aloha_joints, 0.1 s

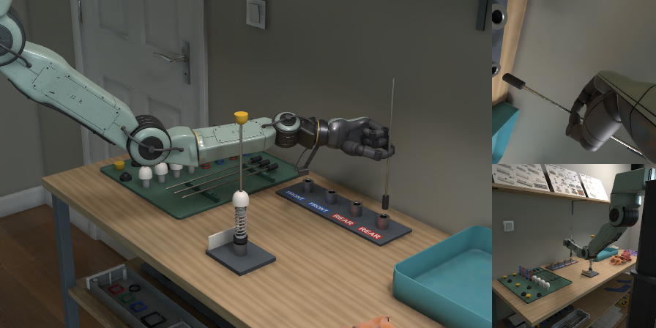R joints 13 43 52 -63 -21 -22, 906 -312 210, 36 -92 -12, 93 36 2, 0, tips 22 47 128, 25 63 130, 8 54 75, -14 52 67. Torso joints 644. Base. Camera -289 -1628 947, 47 79 -40, 86 -51 1
[0.230, 0.744, 0.907, -1.096, -0.358, -0.387, 0.00, 0.022, 0.047, 0.128, 0.025, 0.063, 0.130, 0.008, 0.054, 0.075, -0.014, 0.052, 0.067, 0.644, 0.000, 0.000, 0.000]

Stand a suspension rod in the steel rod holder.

[0.230, 0.741, 0.895, -1.143, -0.350, -0.345, 0.00, 0.025, 0.065, 0.117, 0.029, 0.046, 0.118, 0.008, 0.055, 0.075, -0.014, 0.052, 0.067, 0.644, 0.000, 0.000, 0.000]
